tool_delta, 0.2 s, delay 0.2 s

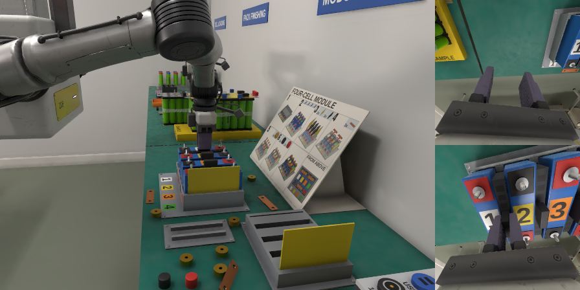R -34 289 875, 0 100 0, 20 0 -98, 11. L -70 175 1105, 0 100 0, -6 0 -100, 46. Base. Camera 1164, 1 32 95, 100 -2 0

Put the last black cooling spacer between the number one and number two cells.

R500500510500500500511 L500500500 B500500500
